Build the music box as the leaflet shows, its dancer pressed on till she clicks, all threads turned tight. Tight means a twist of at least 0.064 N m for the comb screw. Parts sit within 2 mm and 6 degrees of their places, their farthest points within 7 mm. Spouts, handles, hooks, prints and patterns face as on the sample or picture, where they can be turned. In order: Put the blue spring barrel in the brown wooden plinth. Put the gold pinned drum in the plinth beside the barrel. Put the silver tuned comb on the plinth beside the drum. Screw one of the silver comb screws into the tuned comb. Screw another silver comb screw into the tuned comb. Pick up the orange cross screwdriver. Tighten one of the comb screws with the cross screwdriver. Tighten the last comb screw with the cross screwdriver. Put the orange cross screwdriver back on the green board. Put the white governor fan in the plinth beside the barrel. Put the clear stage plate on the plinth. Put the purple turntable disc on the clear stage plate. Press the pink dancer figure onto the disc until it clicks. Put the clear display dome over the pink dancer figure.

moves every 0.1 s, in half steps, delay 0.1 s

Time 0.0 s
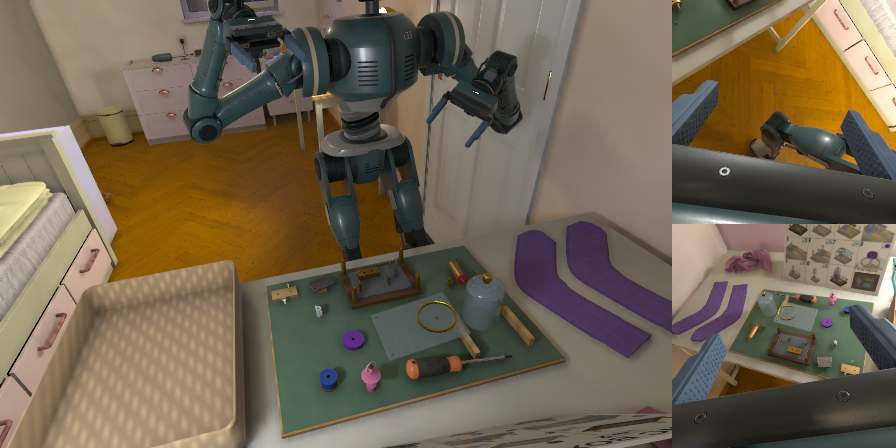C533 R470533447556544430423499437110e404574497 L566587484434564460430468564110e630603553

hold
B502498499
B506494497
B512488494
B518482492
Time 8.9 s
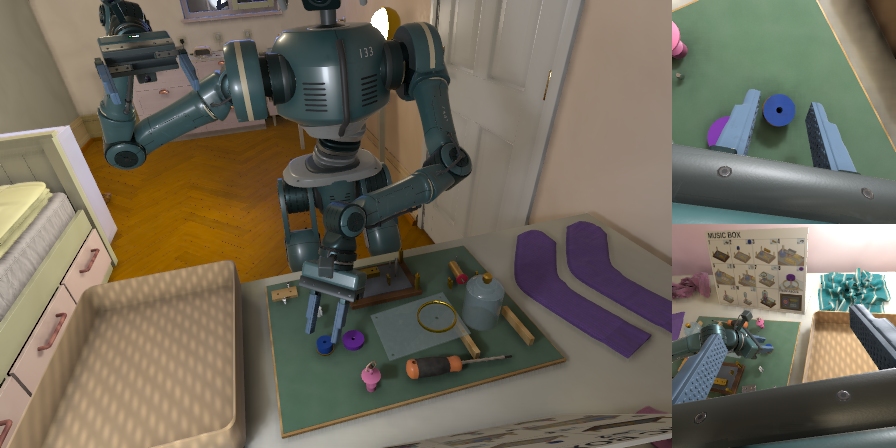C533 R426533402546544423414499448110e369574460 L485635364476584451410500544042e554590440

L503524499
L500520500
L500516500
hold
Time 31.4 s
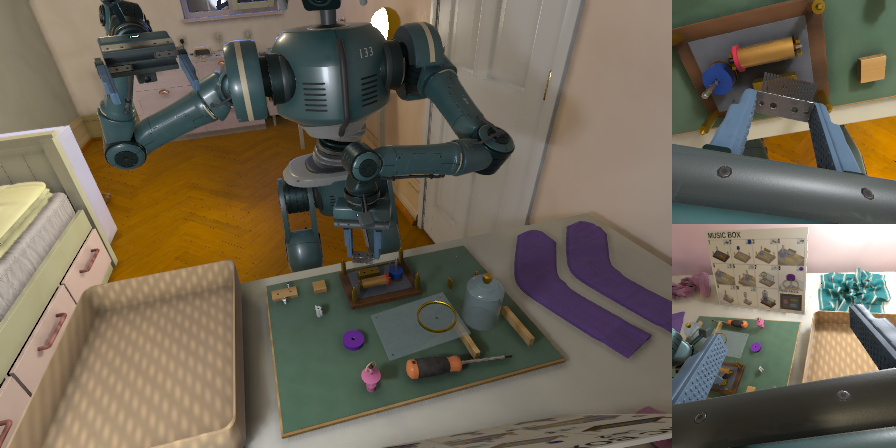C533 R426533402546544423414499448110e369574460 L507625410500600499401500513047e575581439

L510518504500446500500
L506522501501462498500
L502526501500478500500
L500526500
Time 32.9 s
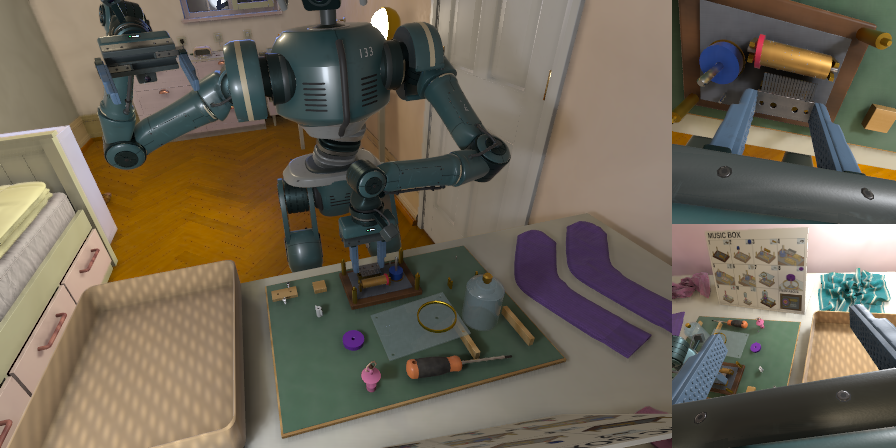C533 R426533402546544423414499448110e369574460 L509634410500600499403500476047e576588443

L500508500
L500508500
L500506500
hold
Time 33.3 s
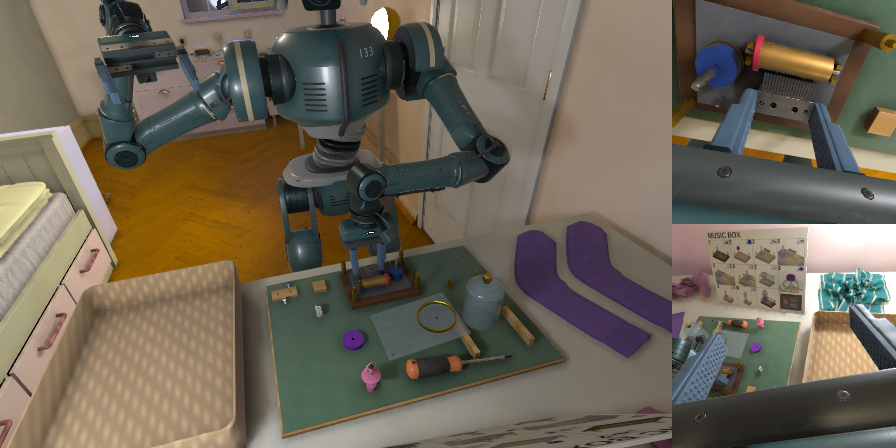C533 R426533402546544423414499448110e369574460 L509636410500600499403500476047e576588443

hold
L500500500500500500510
L500500500500500500506
hold
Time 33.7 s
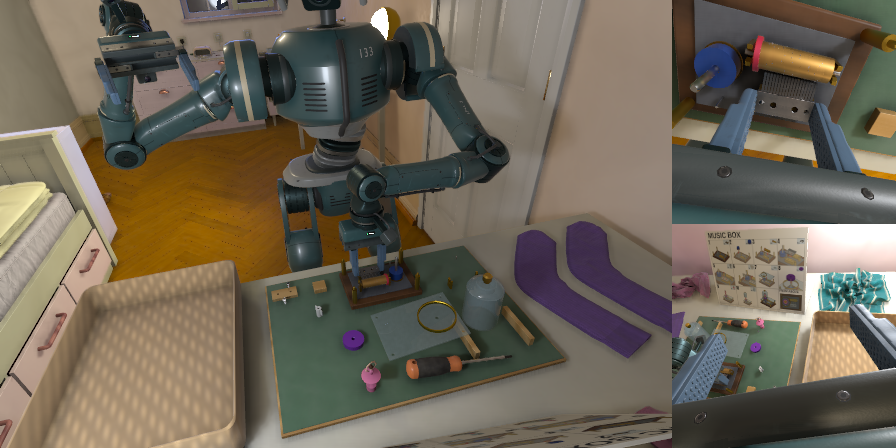C533 R426533402546544423414499448110e369574460 L509636410500600499403500476053e576588444

hold
L500498500
L500488500
L496474500497502501500
L479458496487508502500
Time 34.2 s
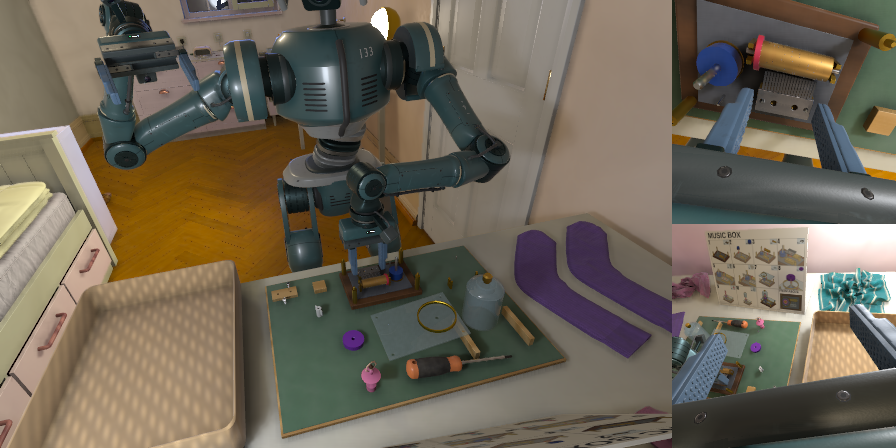C533 R426533402546544423414499448110e369574460 L509634410500600499403500476053e576588443

L455450493480512502462
L427458493474516500500
L404474492471518501500
L391486494472520499500
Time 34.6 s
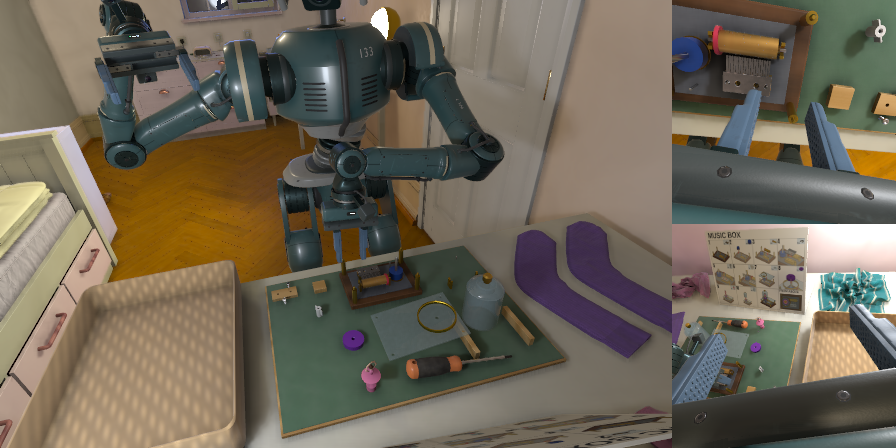C533 R426533402546544423414499448110e369574460 L497626409498599483401496486036e570585439

L388496495472518499500
L391506494471518498500
L396518493471518498500
L417534494472516497500
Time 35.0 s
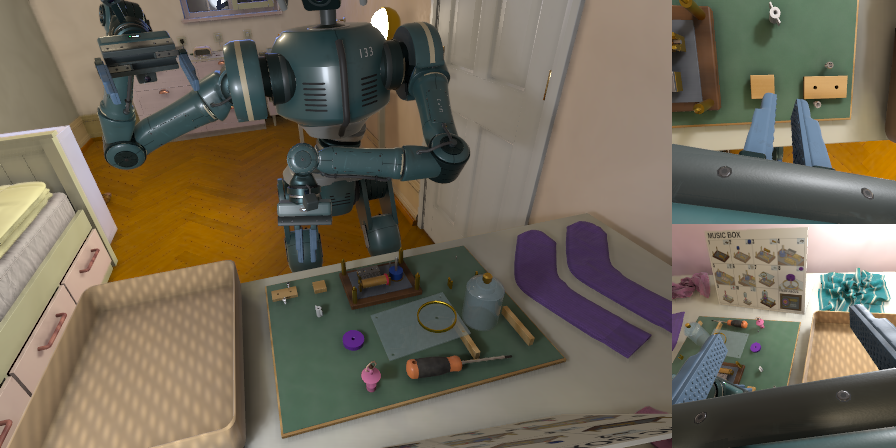C533 R426533402546544423414499448110e369574460 L473626408496593463400496501015e552583435

L444546496474514496500
L472544497482510498500
L492532498
L500518500
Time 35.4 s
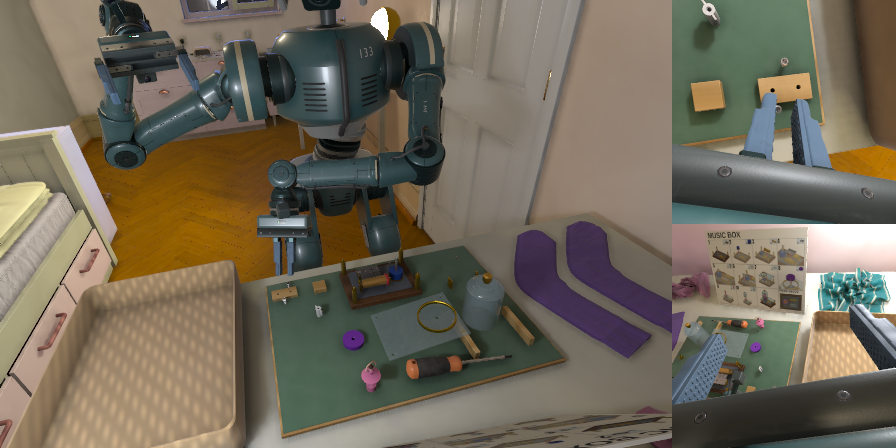C533 R426533402546544423414499448110e369574460 L463634407494586450401499510015e540584437

hold
hold
hold
L504508500
L506518499499502497500
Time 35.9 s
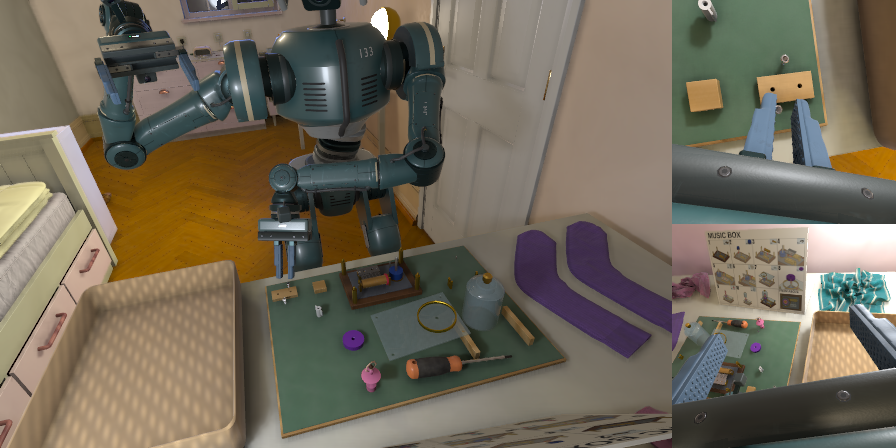C533 R426533402546544423414499448110e369574460 L463636407494586450401499510015e540585437

L504522500
L502518501
L500512500
hold
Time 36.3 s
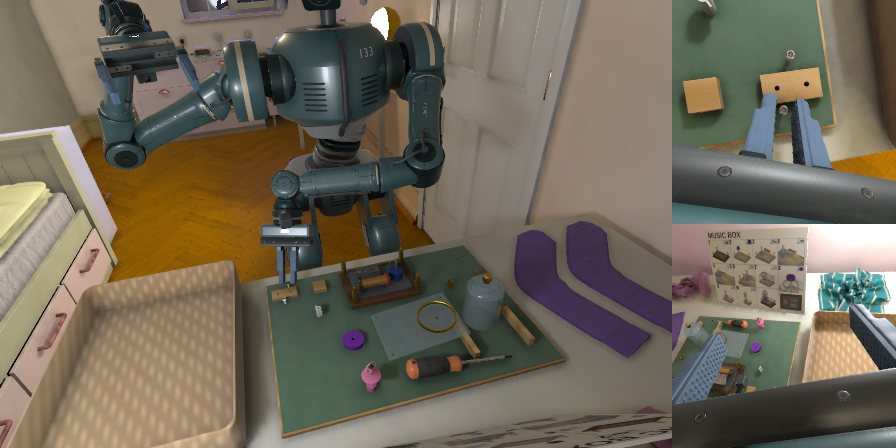C533 R426533402546544423414499448110e369574460 L464640407495586450401500511015e541586438

hold
L500500500500500500491
hold
hold
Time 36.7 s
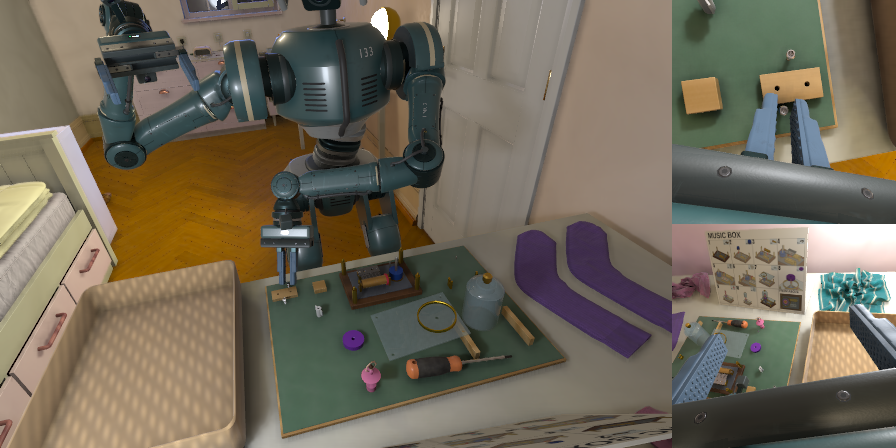C533 R426533402546544423414499448110e369574460 L464640407495586450401500511009e540586438

hold
hold
L500500500500500500497
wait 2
L500486500
L504472500500502500500
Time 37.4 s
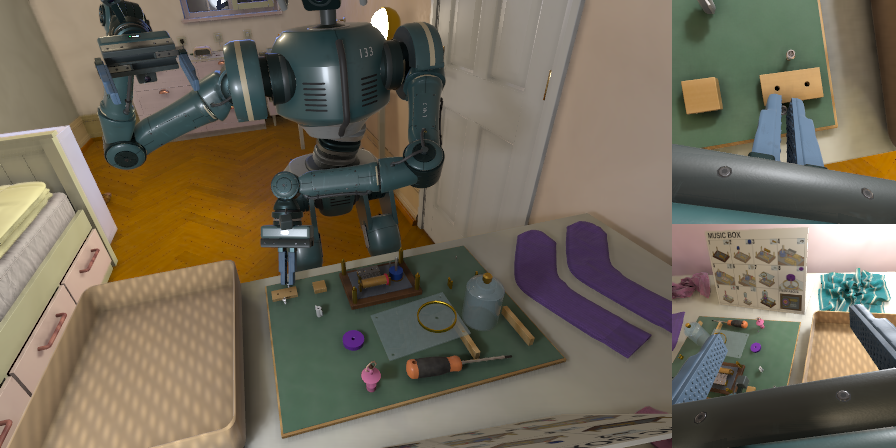C533 R426533402546544423414499448110e369574460 L464640407495586450401500511007e540586438

L518458502500512500500
L537452501500522500500
L564454502500530500500
L587462504502536501500
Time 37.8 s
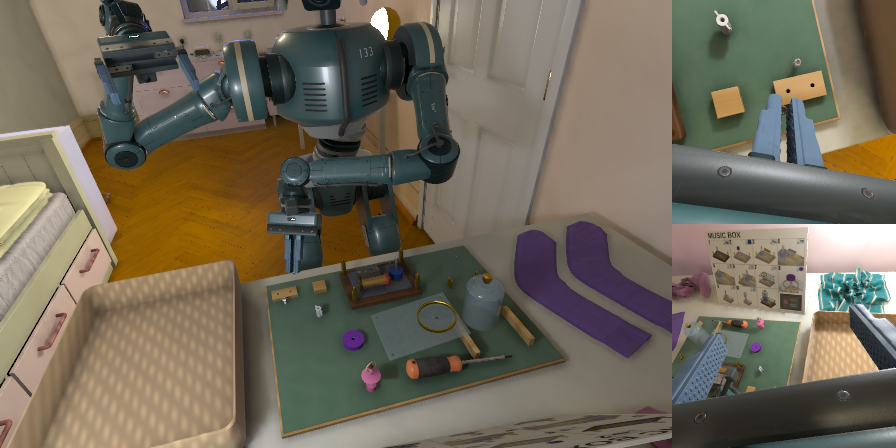C533 R426533402546544423414499448110e369574460 L469631407489586450403500522007e547583435

L599470507502536501500
L602474506500536500500
L604478507500536500500
L602482506500536500500
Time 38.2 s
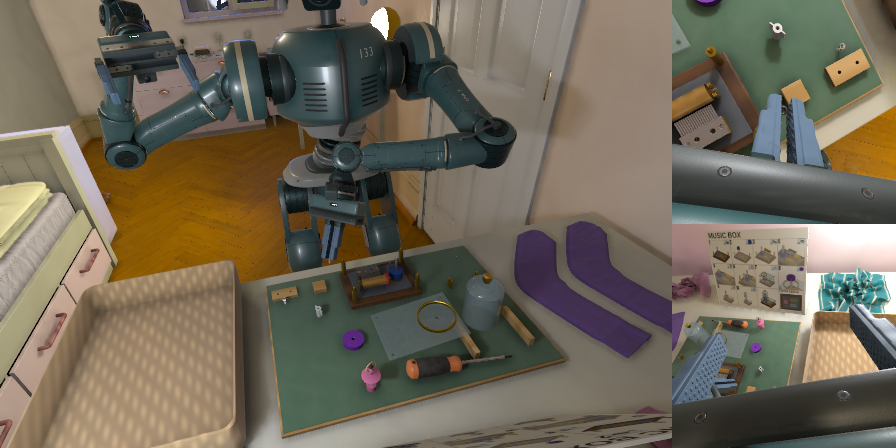C533 R426533402546544423415499448110e369574460 L490624408475586455412500548007e575576436

L592494507500536500500
L578508506500534500500
L551524505503526499500
L522534502501516498500
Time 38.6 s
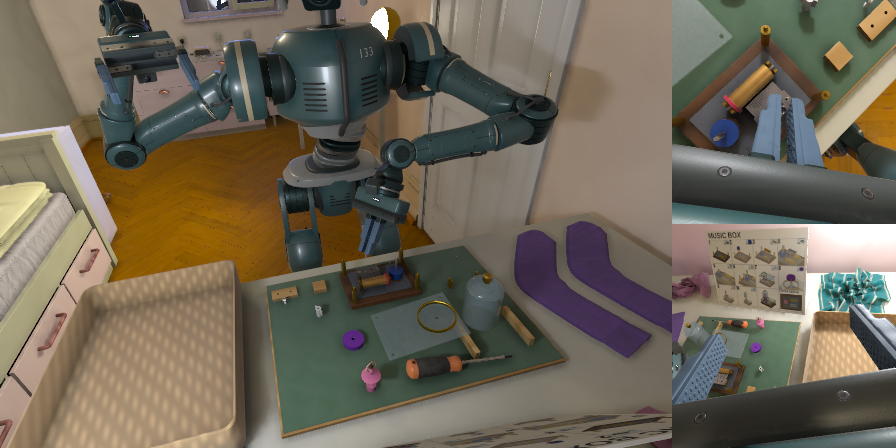C533 R426533402546544423415499448110e369574460 L509623410465586463427500568007e599569447

L506536501
L502528501500502500500
L500516500
L500506500
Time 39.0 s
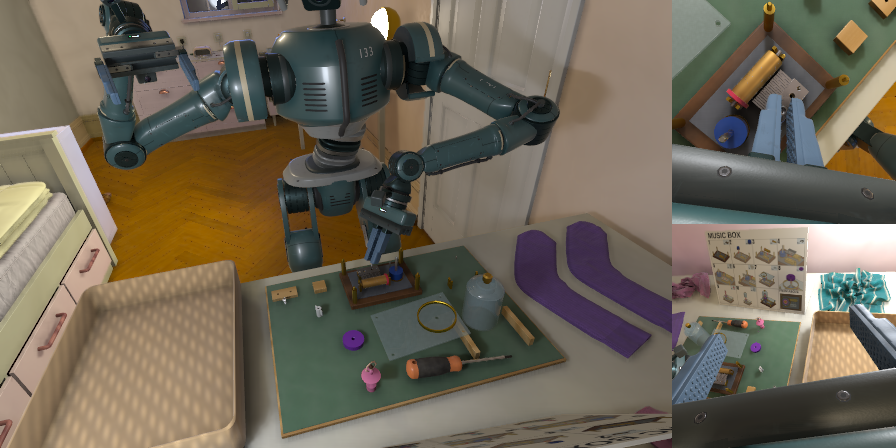C533 R426533402546544423414499448110e369574460 L511630410463586465431500572007e601571450

hold
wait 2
L500502500
L498506499
L498510499e498498496
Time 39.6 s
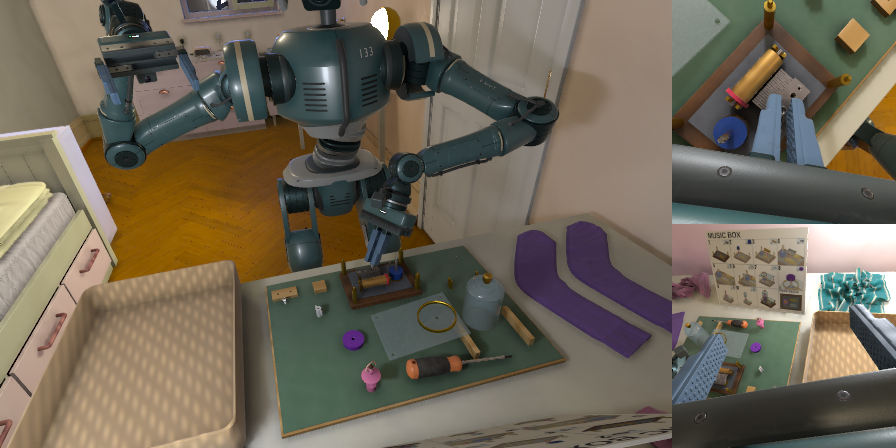C533 R426533402546544423414499448110e369574460 L510630410463586465431500572007e601571451

L500510500
L501508498
L500510500
L500510500
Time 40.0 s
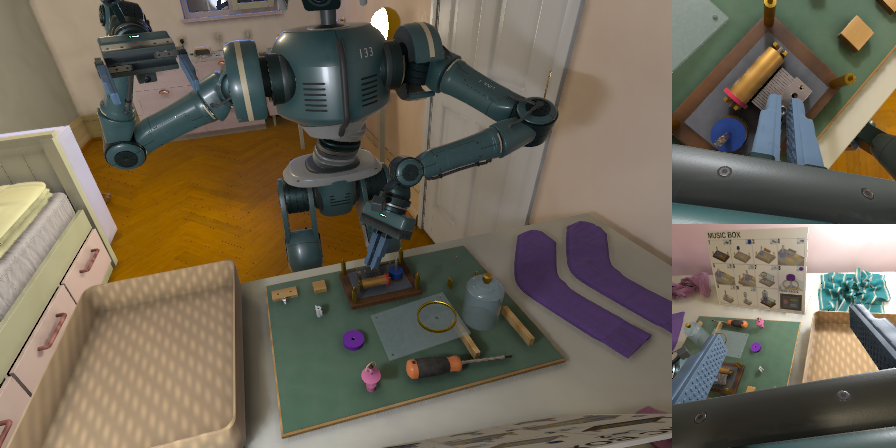C533 R426533402546544423414499448110e369574460 L510633410463586465431500572007e601571450

L500508500
hold
L500504500
hold
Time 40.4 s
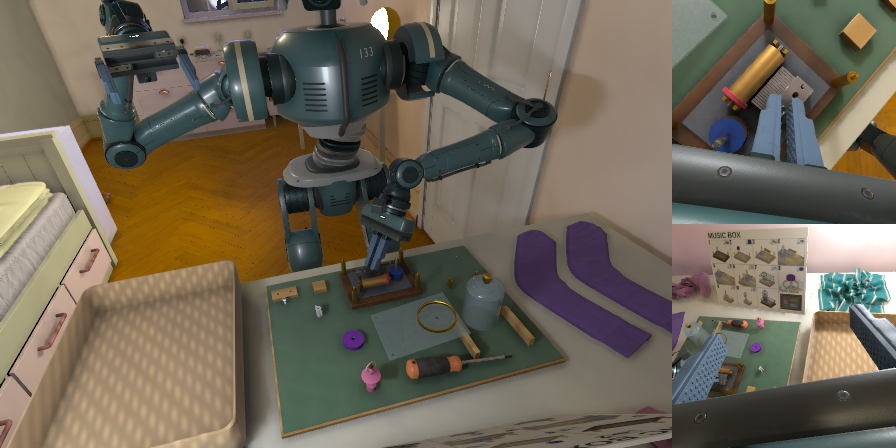C533 R426533402546544423414499448110e369574460 L510633410463586465431500572007e601572450

hold
L500502500
L500500500500500500505
L500498500
L500496500
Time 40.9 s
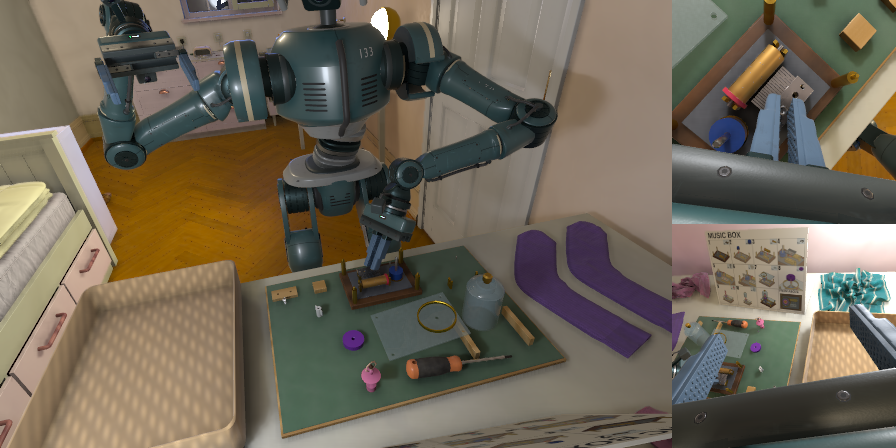C533 R426533402546544423414499448110e369574460 L510634410463586465431500572012e601572450

L500486500
R500500500500500500460 L504474498500498500500
R500500500500500500460 L522458495500488500500
R500500500500500500460 L543446491500480500500
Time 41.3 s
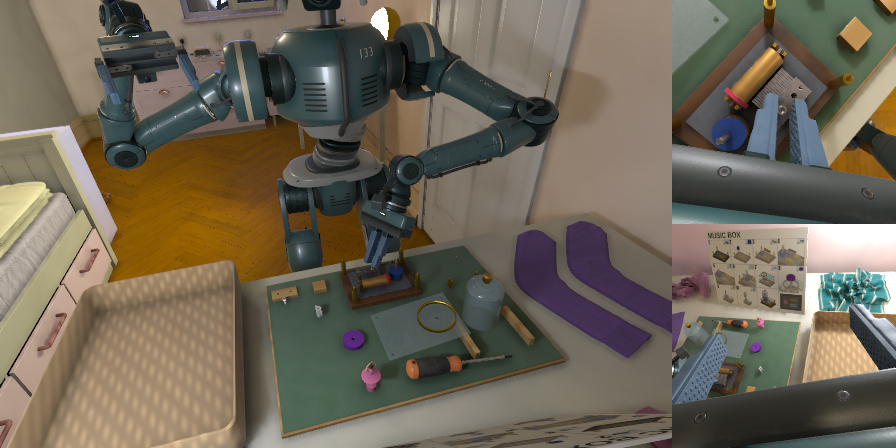C533 R426533402546544423414499448110e369574460 L511631410463586464430500572012e601571450

R500500500500500500460 L568444485500476500500
R500500500500500500460 L587446481500474500500e549456542
R500500500500500500460 L597452480503472499500e551456550
R500500500500500500460 L600456479503472499500e548460555
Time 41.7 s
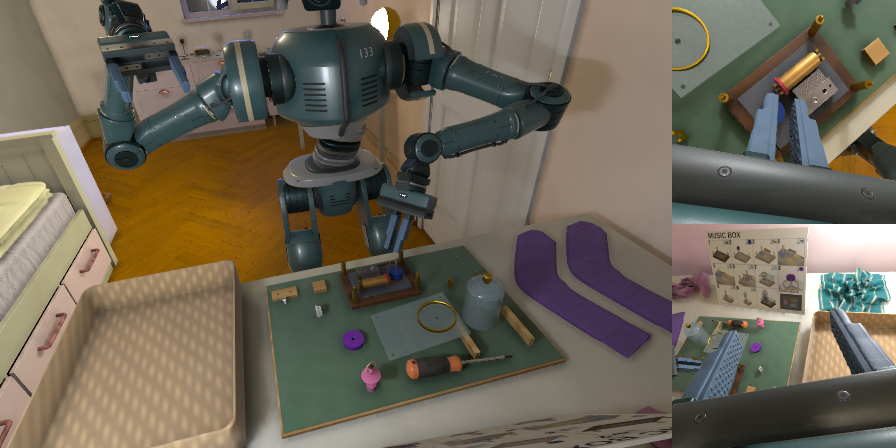C533 R426533402546544423415499448074e369574460 L524619407470586459419500559012e610563457

R500500500500500500460 L601458480500472500500
R500500500500500500460 L601458480498474499500
L601460480501474498500
L602460479501474498500
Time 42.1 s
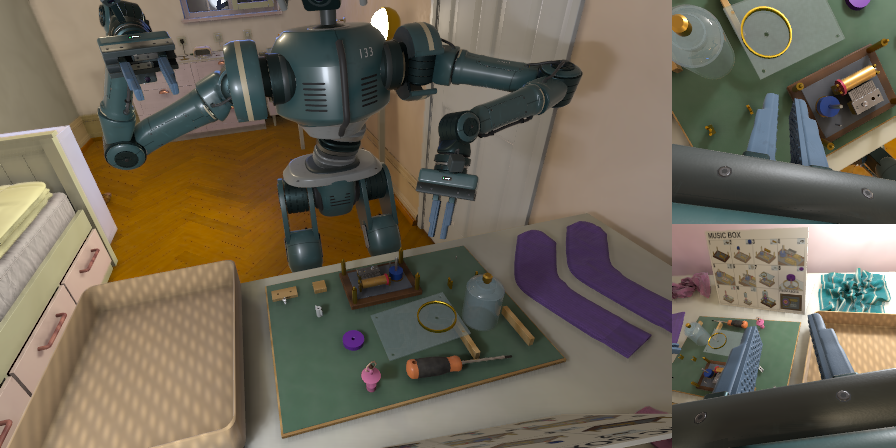C533 R426533402546544423415499448038e369574460 L546609403479586454409499541012e620556470

L602462479500472500500
L601466480500472500500
L592478484500472500500e511480535
L577492486500474500500
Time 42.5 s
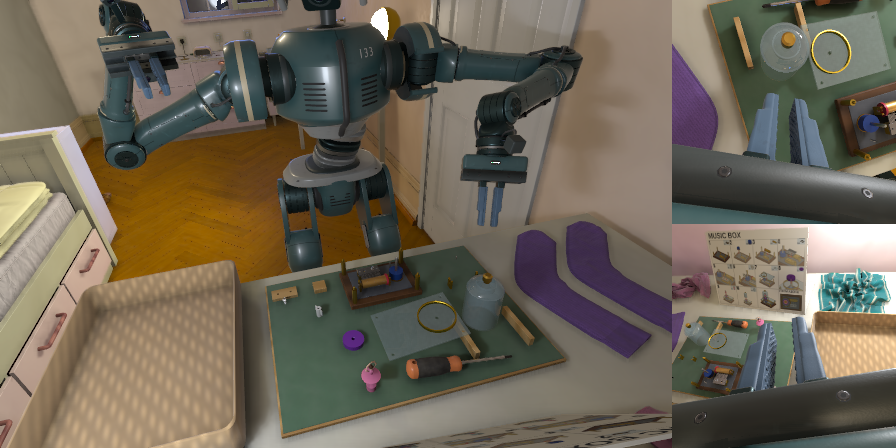C533 R426533402546544423415499448016e369574460 L568601399488586451402499522012e625552481

R500500500 L550506491501480498500
L524516496501488498500
L507514500
hold
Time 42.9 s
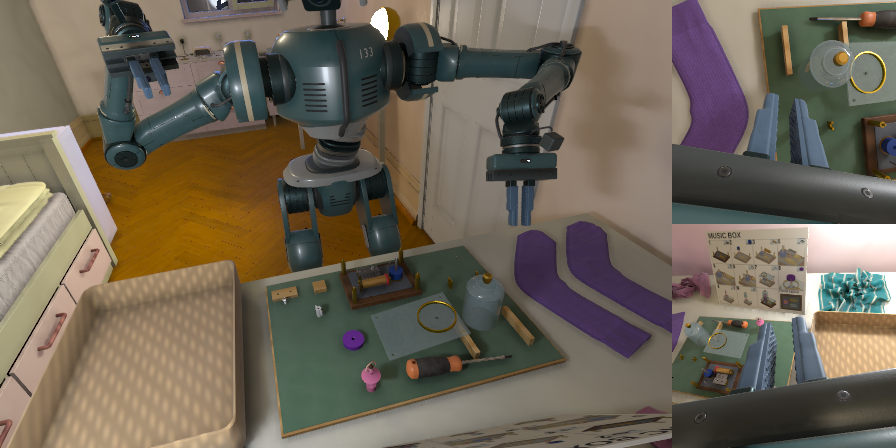C533 R426533402546544423415499448016e368574460 L580601397496586450400499507012e626550485

hold
hold
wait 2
R504502498
R506504494503500499500
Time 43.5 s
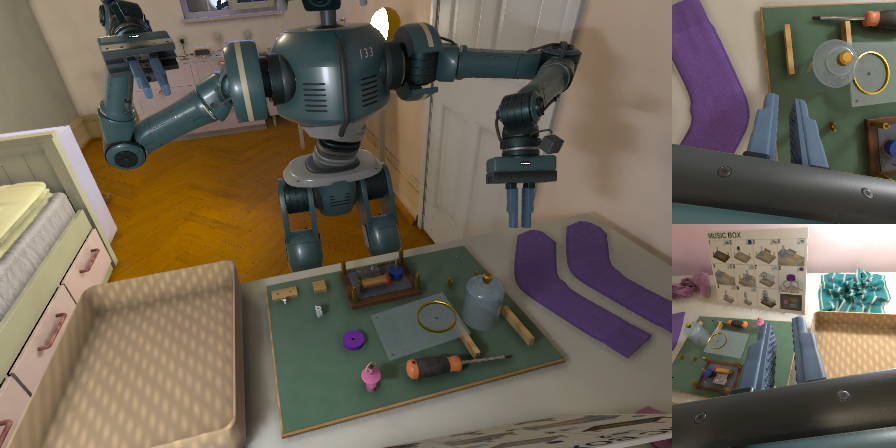C533 R426533402546544423415499448016e368574460 L580602397496586450400499507012e626551485

R509508494504500498500e504498493
R511510490506498499500e503506488
R513512490506498499500e504502486
R517514487507498497500e505498489
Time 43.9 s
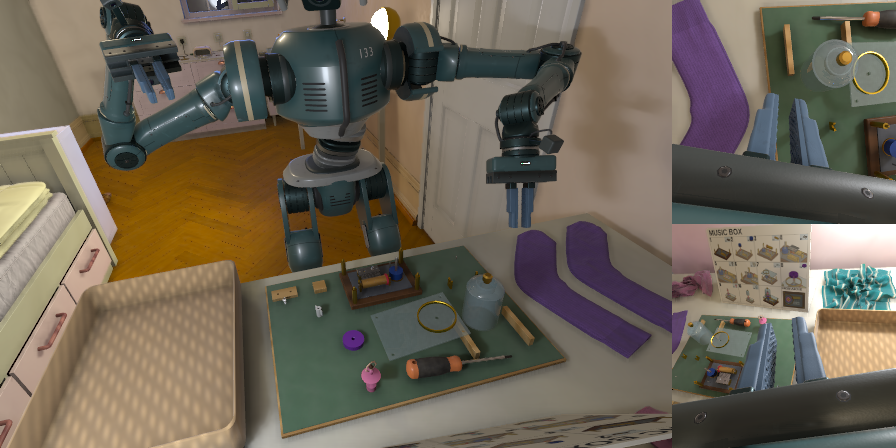C533 R428535400547546425415501447016e369574459 L580602397496586450400499507012e626550485

R522516488507498497500e506498487
R526520485508498498500e506500483
R527522484511498497500e505498480
R529522483511498497500e505498480
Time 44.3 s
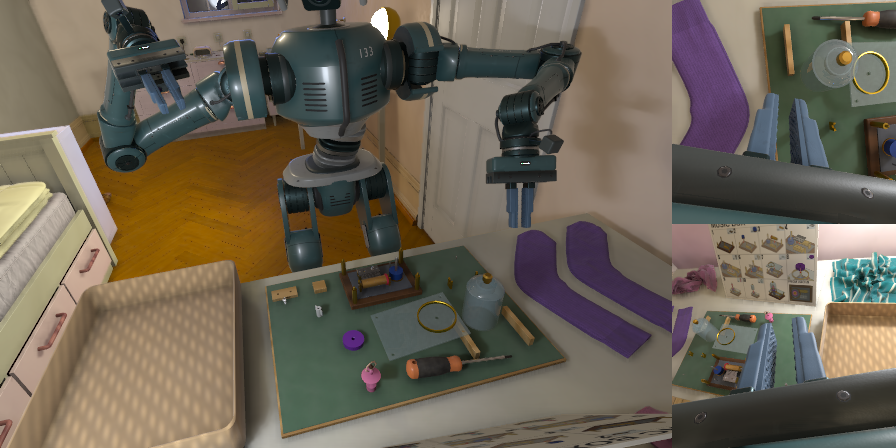C533 R433539397549549428416506446016e370574456 L580602397496586450400499507012e626550485

R531526484510498499500e505498480
R536528484510498499500e506496478
R538530484512498500500e509496475
R540532485512498500500e507494476
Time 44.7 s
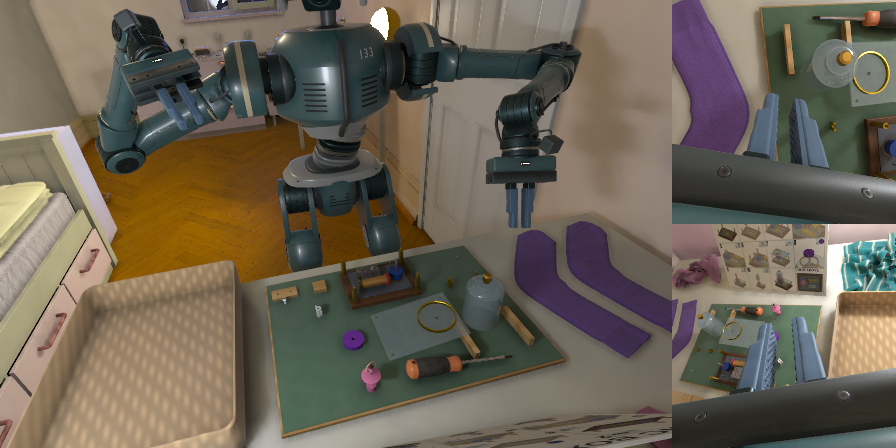C533 R441544393551554433417511446016e371573451 L580602397496586450400499507012e626551485

R541536487512498500500e509496477
R540538489513500501500e507494476
R540540489512500503500e511492474
R540542492512500503500e510490476
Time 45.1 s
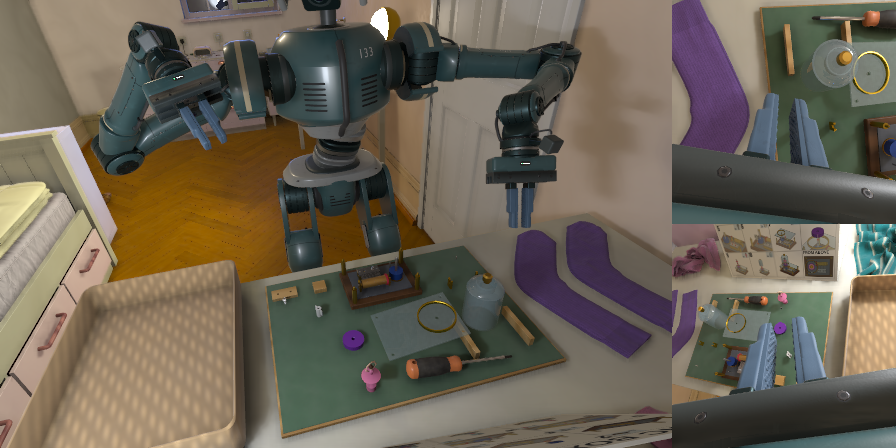C533 R450552390551561439417516446016e373572446 L580602397496586450400499507012e626550485

R541544495513498506500
R538546495513500506500
R534548498513500506500e508488479
R533548499512500507500e504484482
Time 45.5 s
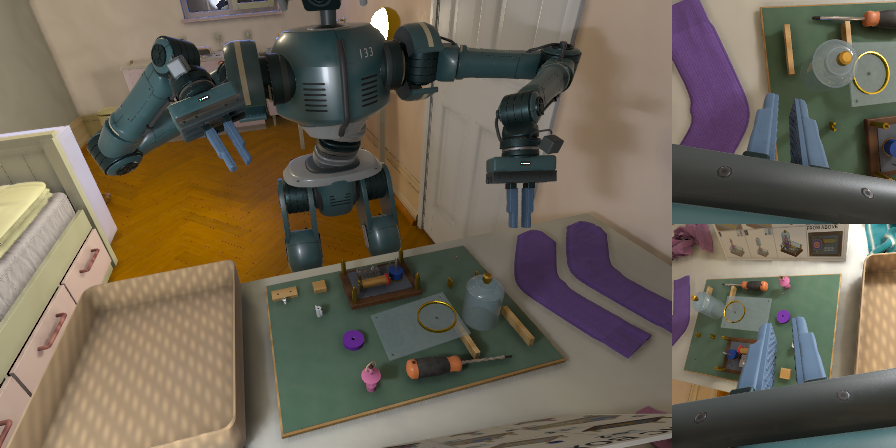C533 R458562389549568445417517448016e375569440 L580602397496586450400499507012e626550485

R528548501509502508500e506482483
R527550502509502508500e506484483
R521552504511502509500e505482484
R516550505510502511500e508482484
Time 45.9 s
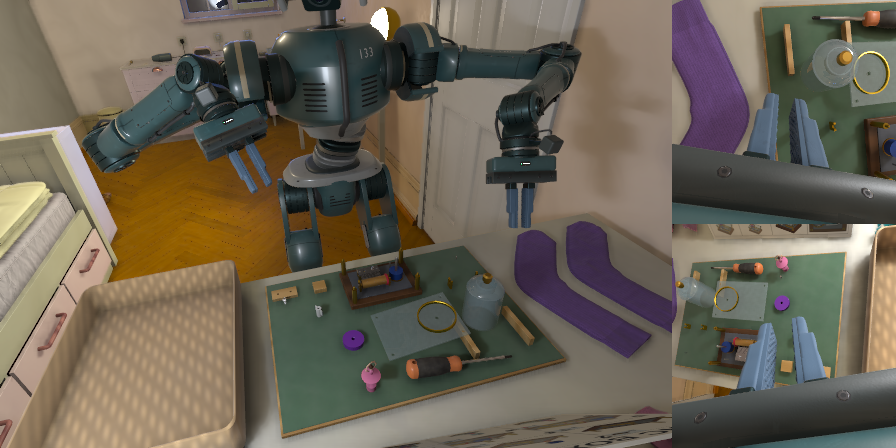C533 R465573390544575451415516450016e376566436 L580602397496586450400499507012e626551485

R513550506508504510500e503482488
R510550506508504510500e503482488
R505548508507504511500e506482487
R502546508505504510500e504482490
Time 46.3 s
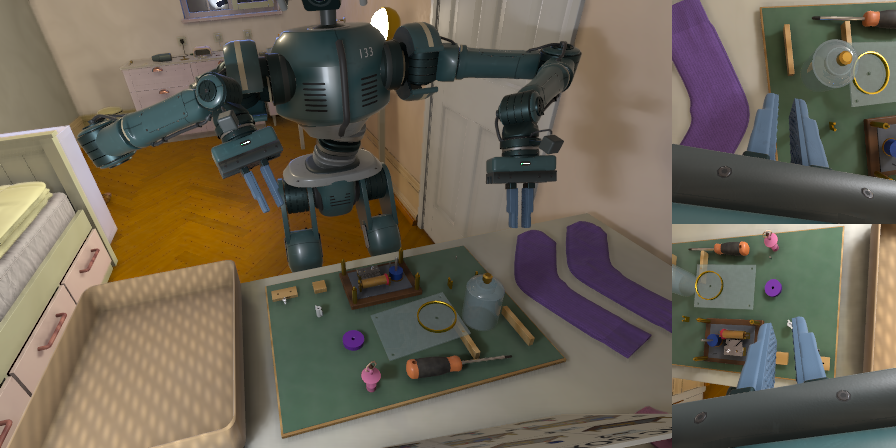C533 R467584391536581455413512453016e377562433 L580602397496586450400499507012e626550485

R499544509505504510500e500484493
R496540507505504510500e504484490
R494538506504504509500e505484491
R494534506505504508500e501484494
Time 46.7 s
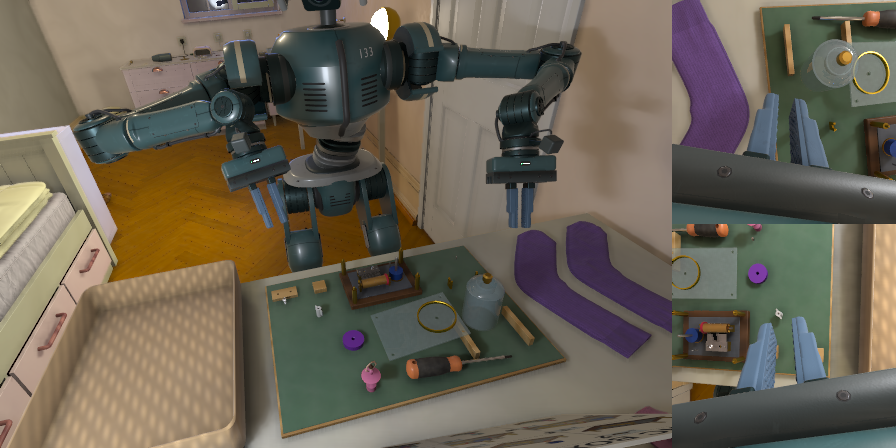C533 R467593393528586457411507456016e378558431 L580602397496586450400499507012e626550485

R491532506505504508500e500486496
R490528505503504507500e498490499
R490526505503504507500e498492499
R490522505503502507500e498492499
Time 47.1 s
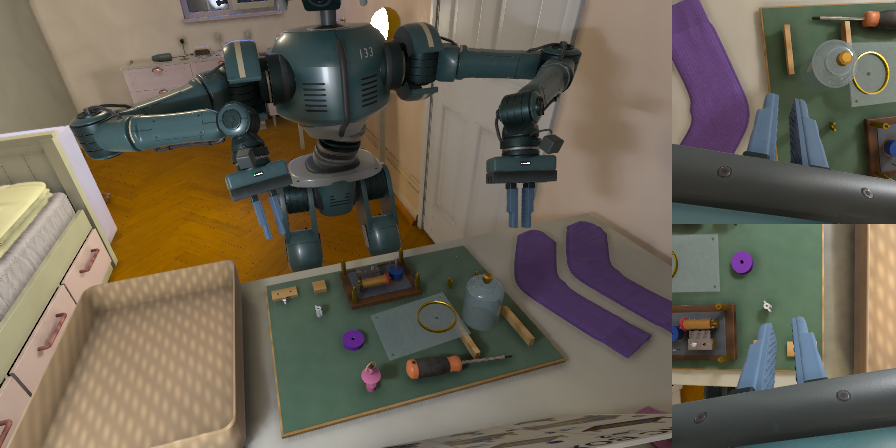C533 R465600394522588458409503459016e378556430 L580602397496586450400499507012e626550485

R492518505501502506500e502492497
R493514503e500492500
R496510502501502503500e502492497
R496508502e501498498
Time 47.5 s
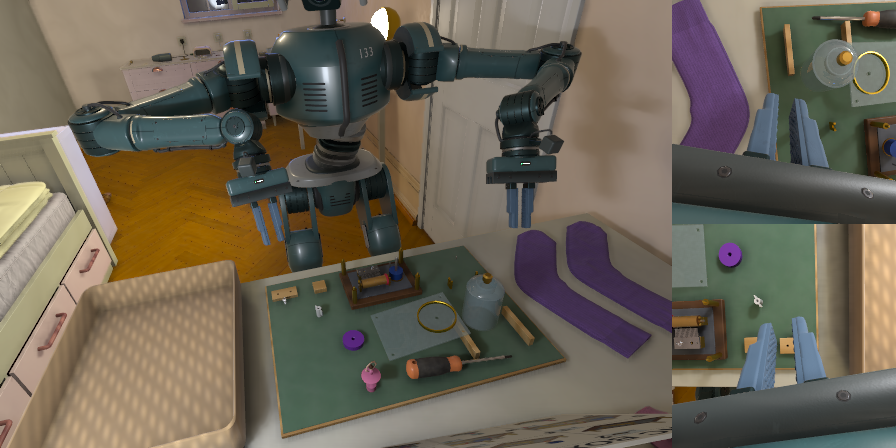C533 R463603395519589459408501460016e378554430 L580602397496586450400499507012e626550485

R497504501
hold
hold
hold
R500510500
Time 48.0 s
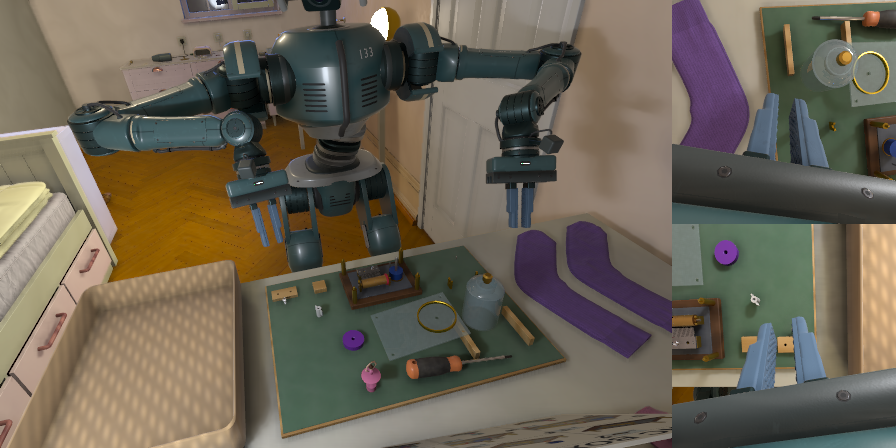C533 R463604395518589459408500460016e378554430 L580602397496586450400499507012e626551485

R500526500502500501500
R500548500
R500568500
R500586500
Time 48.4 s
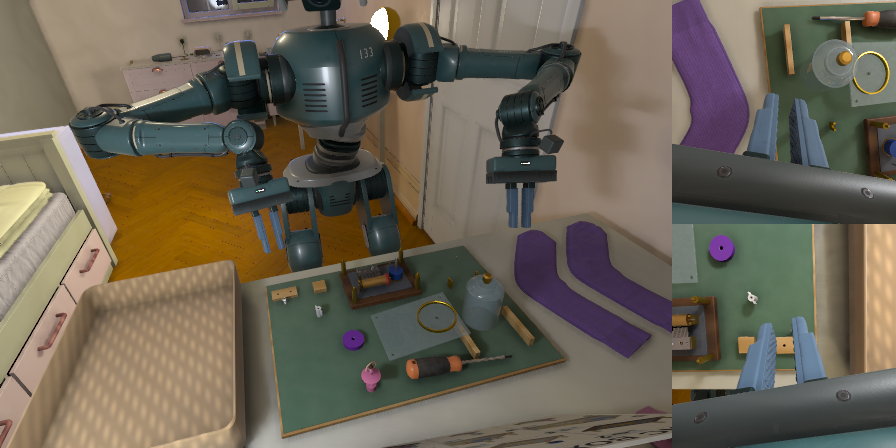C533 R463610395518590459408500460016e379556430 L580602397496586450400499507012e626551485

R500596500
R500590500
R500578500499500502500e513526494
R500556500
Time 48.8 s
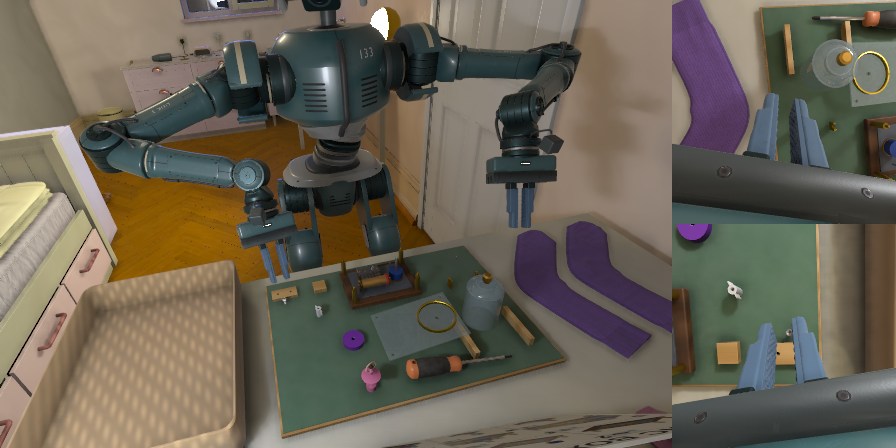C533 R463629395518590460408500460016e380564430 L580602397496586450400499507012e626551485

R500534500
R499516502
hold
hold
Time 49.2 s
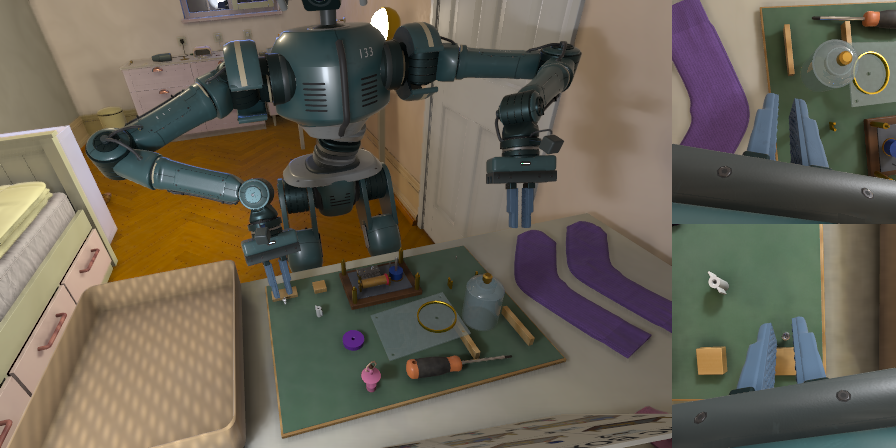C533 R463638395517590459408499460016e382566429 L580602397496586450400499507012e626550485

hold
R502506501
R501514503
R501520503
R501518503
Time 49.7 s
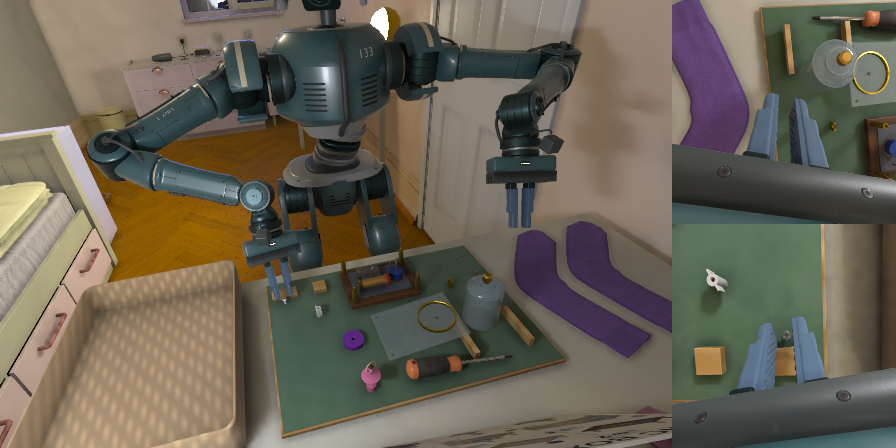C533 R463639396517590459408499460016e382567429 L580602397496586450400499507012e626550485

R501512503
hold
hold
R500500500500500500490
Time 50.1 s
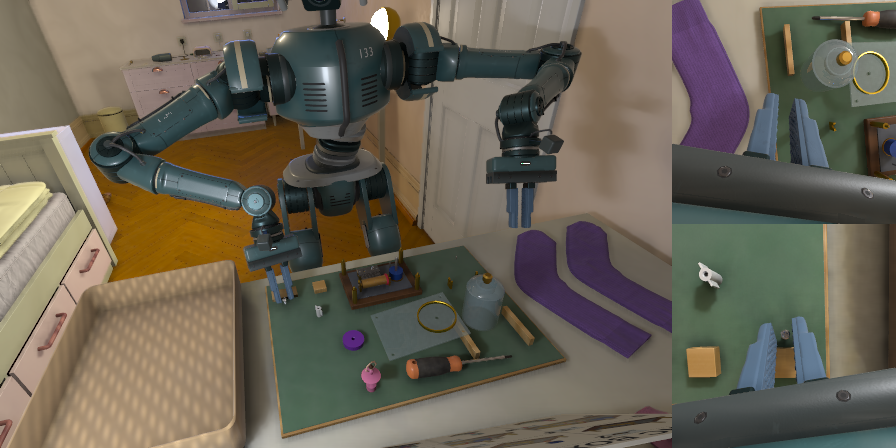C533 R463642396517590459408499460016e383568429 L580602397496586450400499507012e626550485

hold
hold
hold
hold
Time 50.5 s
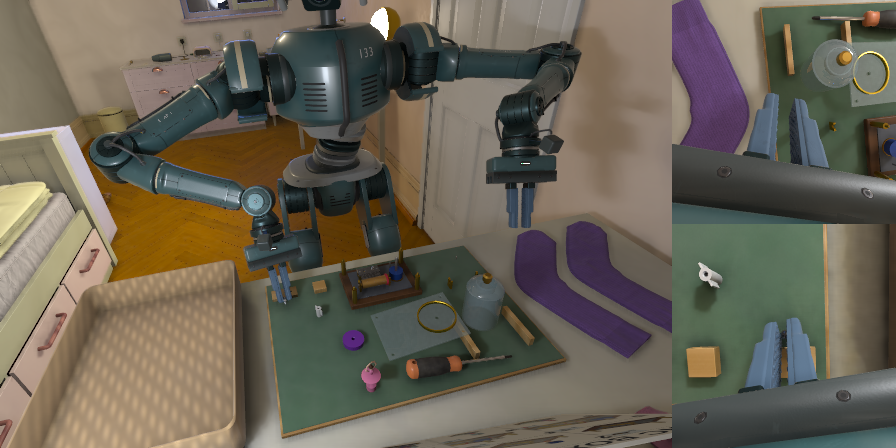C533 R463642396517590459408499460007e383568429 L580602397496586450400499507012e626550485

R500500500500500500497
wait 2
R500486500
R502472501500498500500
R514462504500488500500
R530458509500476500500
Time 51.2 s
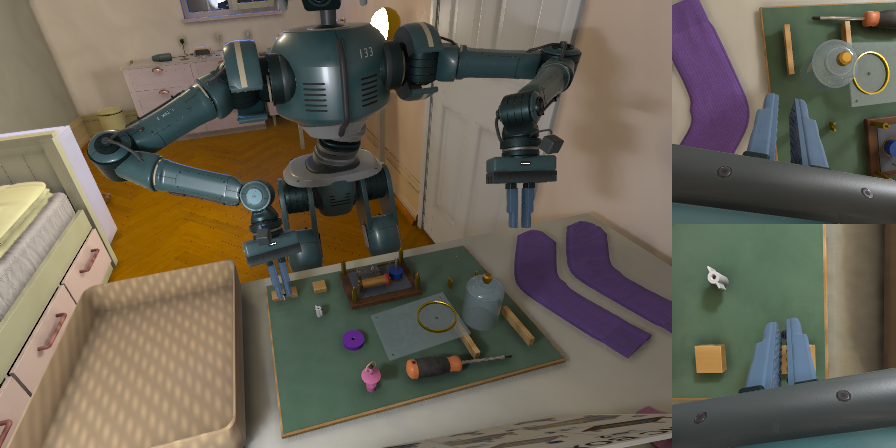C533 R464638396518590460409500459007e382567429 L580602397496586450400499507012e626550485

R550458514500466500500
R566464519500462500500e529494468
R575470523500462500500e540494459
R579474525501462498500
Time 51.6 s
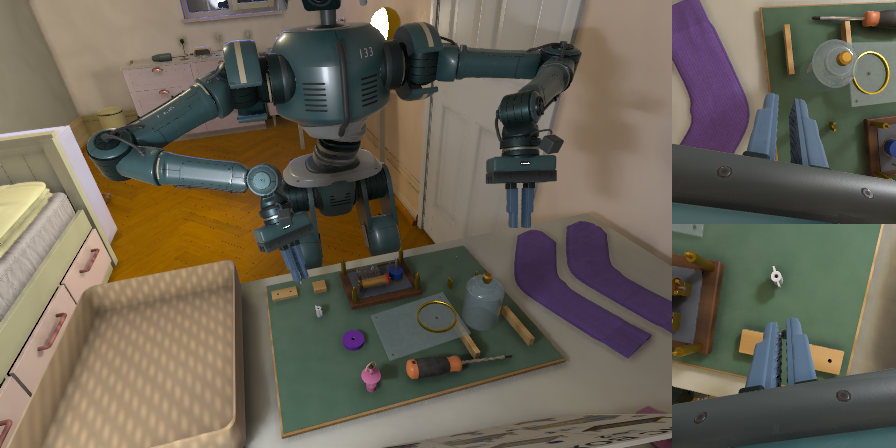C533 R475629400527590465422499437007e385565425 L580602397496586450400499507012e626550485

R580478526503462499500
R580480526500462500500
R579486525500462500500
R575490523500464500500
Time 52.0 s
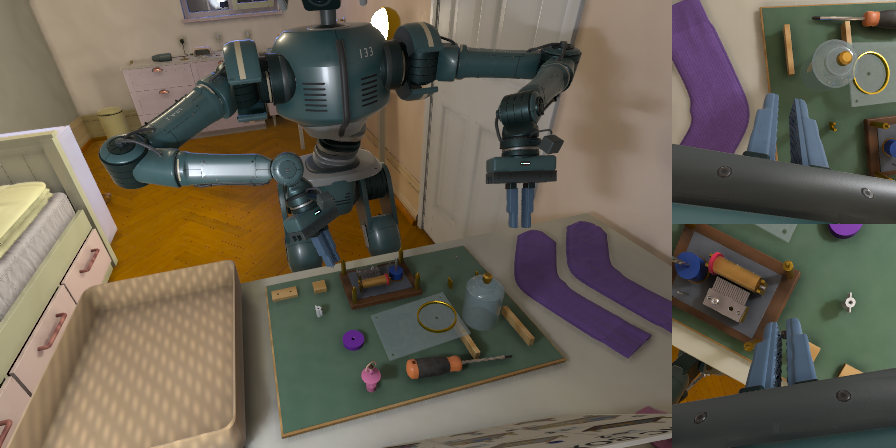C533 R492625405536590475443500418007e396565416 L580602397496586450400499507012e626550485

R566500522500464500500e554498470
R557510518501464498500
R535522512501474498500
R515532507500484500500
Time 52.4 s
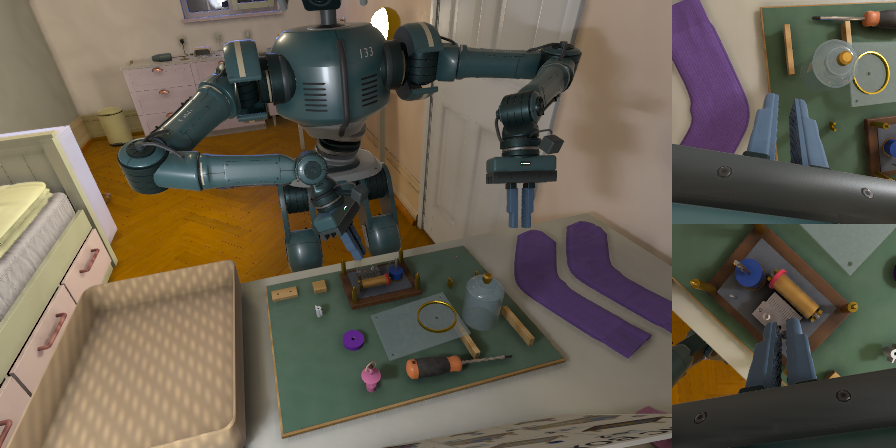C533 R506626409542590485467500406007e408566410 L580602397496586450400499507012e626550485

R503534502
R500526500
R500514500
R500506500
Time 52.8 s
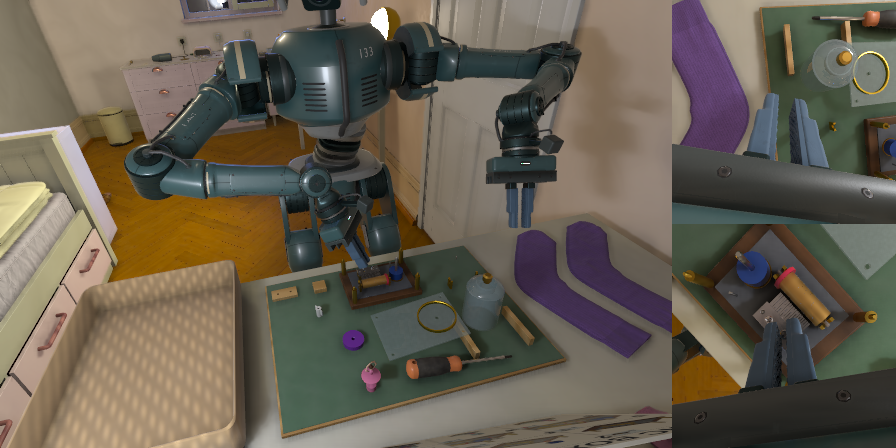C533 R507632410542590487471500404007e409569410 L580602397496586450400499507012e626550485

hold
hold
R501500503
R502500504
R502500504
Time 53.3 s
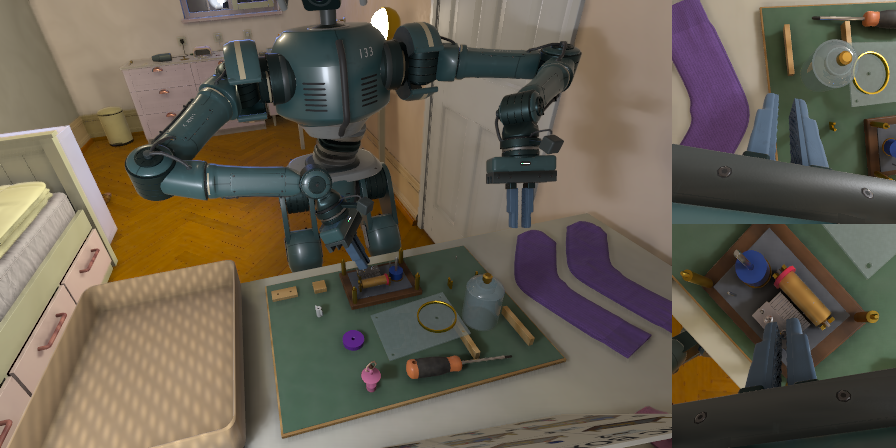C533 R507632410542590487471500404007e409569410 L580602397496586450400499507012e626550485

R502502504
hold
hold
hold
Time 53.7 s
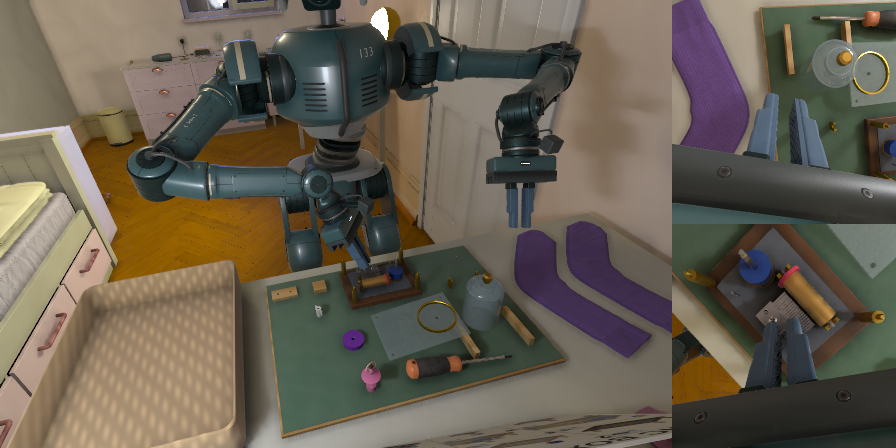C533 R507632411542590487471500404007e410570410 L580602397496586450400499507012e626550485

R499500502
R499502502
R499506502
R500508500
R500510500
